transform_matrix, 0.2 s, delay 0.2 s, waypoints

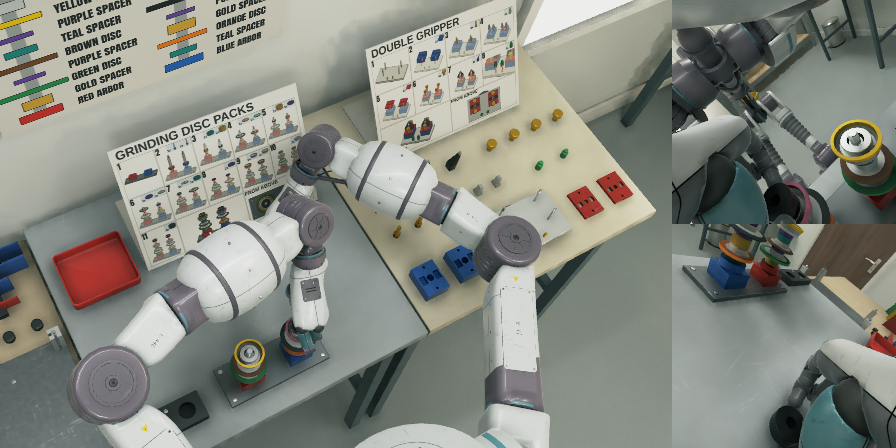R 811 -170 3, 0 1 -100, -34 94 1, 28, tips 24 24 133, 24 92 135, 8 54 92. L 557 -60 150, -1 -1 -100, 97 -25 0, 16, tips 24 -32 133, 26 -82 135, 9 -54 85. Base. Camera 86 334 1676, 36 -33 -87, -50 -86 11
right matrix: -0.940 -0.340 0.001 0.811 -0.340 0.940 0.007 -0.170 -0.003 0.006 -1.000 0.003; gripper: 0.028; thumb: 0.024 0.024 0.133; index: 0.024 0.092 0.135; middle: 0.008 0.054 0.092
left matrix: 0.247 0.969 -0.005 0.557 0.969 -0.247 -0.008 -0.060 -0.010 -0.003 -1.000 0.150; gripper: 0.016; thumb: 0.024 -0.032 0.133; index: 0.026 -0.082 0.135; middle: 0.009 -0.054 0.085
base: 0.000 0.000 0.000

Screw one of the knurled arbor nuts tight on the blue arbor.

right matrix: -0.940 -0.340 0.001 0.810 -0.340 0.940 0.007 -0.169 -0.004 0.006 -1.000 0.004
left matrix: 0.574 0.819 0.000 0.556 0.819 -0.574 -0.003 -0.059 -0.003 0.002 -1.000 0.151; gripper: 0.002; thumb: 0.025 -0.048 0.127; index: 0.029 -0.065 0.127; middle: 0.009 -0.054 0.079
